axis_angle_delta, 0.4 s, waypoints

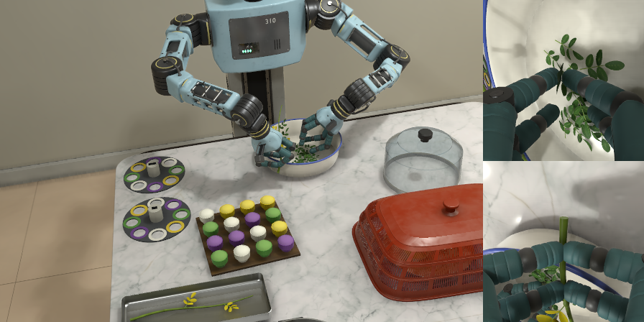R 553 -29 815, -9 40 -91, -42 -85 -33, 0, tips 19 -6 109, 19 6 109, -19 6 109, -19 -6 109. L 446 68 808, -18 -68 -71, 18 69 -70, 0, tips 18 6 130, 19 -10 132, -19 -11 131, -19 31 131. Base. Camera 1916 -266 1786, -82 7 -57, 15 98 -9

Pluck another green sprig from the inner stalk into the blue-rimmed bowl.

right position: 0.0 0.0 -0.1; gripper: 0.0; thumb: 0.0 0.7 -0.6; index: 0.0 -1.0 -0.9; middle: 0.0 -1.0 -0.7; ring: 0.0 0.9 -0.6
left position: 0.6 0.5 2.4; rotation: -0.47 0.61 0.64 2.4; gripper: 0.6; thumb: 0.0 0.4 0.0; index: 0.0 -0.4 0.0; middle: 0.0 -0.4 0.0; ring: 0.0 0.4 0.0
